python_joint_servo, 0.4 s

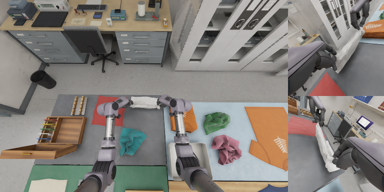R joints 9 -4 87 32 -68 -45, 506 -134 959, 1 18 -98, 73 67 13, 0, tips 16 45 122, 21 56 125, 5 52 125, -12 43 56, -28 40 51. L joints 8 -7 86 30 -65 -40, 503 107 953, -2 -24 -97, -79 59 -14, 0, tips 20 -70 112, 23 -79 126, 5 -36 117, -12 -43 55, -28 -40 51. Torso joints 681. Base. Camera 220 -2 1772, 41 -1 -91, -3 -100 0
right.servo_j([0.155, -0.063, 1.524, 0.559, -1.189, -0.793])
right.gripper.move(0.000)
right.move_thumb(0.016, 0.045, 0.122)
right.move_index(0.021, 0.056, 0.125)
right.move_middle(0.005, 0.052, 0.125)
right.move_ring(-0.012, 0.043, 0.056)
right.move_little(-0.028, 0.040, 0.051)
left.servo_j([0.142, -0.116, 1.502, 0.529, -1.140, -0.698])
left.gripper.move(0.000)
left.move_thumb(0.020, -0.070, 0.112)
left.move_index(0.023, -0.079, 0.126)
left.move_middle(0.005, -0.036, 0.117)
left.move_ring(-0.012, -0.043, 0.055)
left.move_little(-0.028, -0.040, 0.051)
torso.move(0.681)
base.move(0.000, 0.000, 0.000)

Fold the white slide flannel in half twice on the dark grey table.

right.servo_j([0.061, -0.070, 1.592, 0.559, -1.172, -0.813])
right.move_thumb(0.018, 0.065, 0.112)
right.move_index(0.020, 0.041, 0.119)
right.move_middle(0.005, 0.042, 0.119)
right.move_ring(-0.012, 0.042, 0.057)
right.move_little(-0.027, 0.039, 0.052)
left.servo_j([0.048, -0.115, 1.573, 0.541, -1.126, -0.720])
left.move_thumb(0.019, -0.072, 0.110)
left.move_index(0.022, -0.073, 0.126)
left.move_middle(0.005, -0.035, 0.117)
left.move_ring(-0.012, -0.042, 0.056)
left.move_little(-0.027, -0.040, 0.051)
